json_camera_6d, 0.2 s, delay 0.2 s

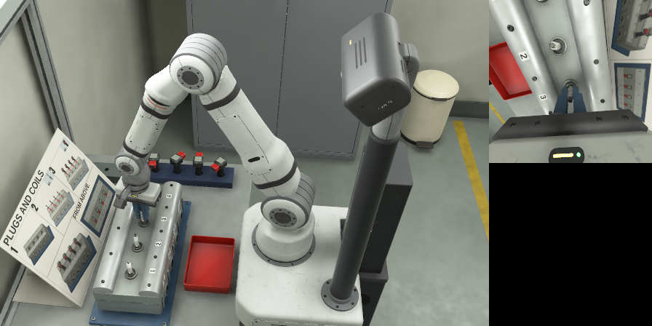R -283 143 1519, -2 70 72, -97 -20 16, 9. Base. Camera 1341, 2 -70 -71
{"arm": {"position": [-0.283, 0.143, 1.519], "rotation": [-0.253, 0.689, -0.679, -0.967, -0.196, 0.162], "gripper": 0.009}, "base": [0.000, 0.000, 0.000]}

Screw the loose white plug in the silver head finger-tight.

{"arm": {"position": [-0.284, 0.143, 1.519], "rotation": [-0.930, 0.241, -0.277, -0.365, -0.672, 0.645], "gripper": 0.000}, "base": [0.000, 0.000, 0.000]}
